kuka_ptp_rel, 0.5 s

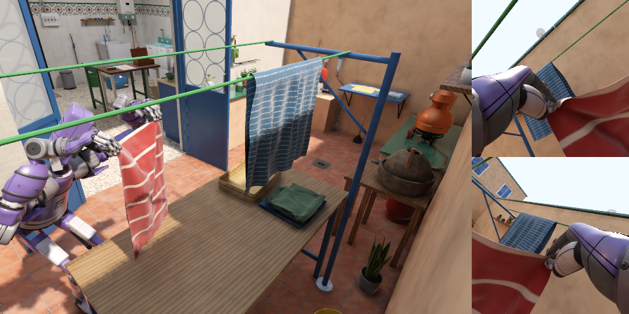R joints 147 42 -50 92 66 -59 30, 596 -117 541, 74 37 -56, 50 26 83, 0, tips 17 49 121, 23 56 125, 4 53 124, -12 51 122. L joints 152 47 -53 103 56 -71 43, 562 161 541, 81 -19 -56, -55 12 -83, 0, tips 18 -47 122, 22 -57 126, 5 -51 123, -13 -50 121. Torso joints 262. Base. Camera 1230 -747 995, -27 82 -50, 94 33 4

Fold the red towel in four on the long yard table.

R: PTP_REL {A1 -0.07, A2 -0.24, A3 -0.13, A4 -0.28, A5 -0.11, A6 0.12, A7 -0.09}
L: PTP_REL {A1 -0.21, A2 0.07, A3 -0.04, A4 -0.20, A5 0.00, A6 0.28, A7 -0.15}
SET_base({forward -32.4, left -45.9, turn_left 6.14})
